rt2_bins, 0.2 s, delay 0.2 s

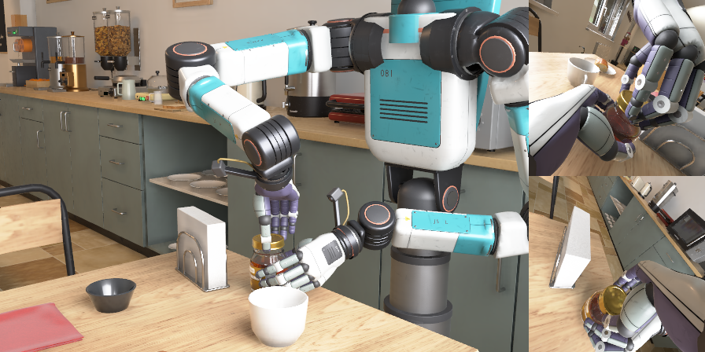R 349 -79 102, 0 0 -100, -70 -71 0, 51, tips 14 15 122, 22 81 123, 3 81 123, -12 73 120, -28 75 108. L 348 -75 45, 53 -73 -42, -81 -59 0, 62, tips 16 -8 123, 21 -84 123, 4 -85 123, -12 -83 119, -28 -79 106. Camera 1060 774 437, -62 -76 -19, -77 64 0

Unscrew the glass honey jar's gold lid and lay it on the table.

0 128 128 128 128 128 128 156 128 127 129 128 129 128 128 128 128 128 128 128 128 128 128 128 128 128 128 128 128 128 128 128 128 128 128 128 128 128 128 128 128 128 128 128 128
